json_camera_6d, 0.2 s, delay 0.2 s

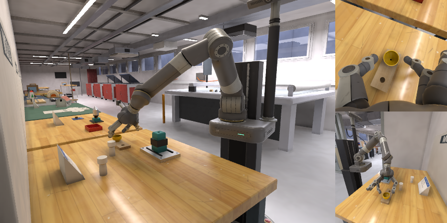R -268 111 1048, -54 68 50, 55 -17 82, 70, tips 0 -48 176, 30 124 157, 0 46 178, -30 125 157. Base. Camera 350, -2 -99 -17
{"arm": {"position": [-0.268, 0.111, 1.048], "rotation": [-0.643, -0.712, 0.281, 0.546, -0.168, 0.821], "gripper": 0.070, "thumb": [0.000, -0.048, 0.176], "index": [0.030, 0.124, 0.157], "middle": [0.000, 0.046, 0.178], "ring": [-0.030, 0.125, 0.157]}, "base": [0.000, 0.000, 0.000]}

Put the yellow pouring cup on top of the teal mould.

{"arm": {"position": [-0.272, 0.132, 1.056], "rotation": [-0.644, -0.712, 0.281, 0.545, -0.169, 0.821], "gripper": 0.050, "thumb": [0.000, -0.036, 0.176], "index": [0.030, 0.124, 0.157], "middle": [0.000, 0.034, 0.178], "ring": [-0.030, 0.124, 0.157]}, "base": [0.000, 0.000, 0.000]}
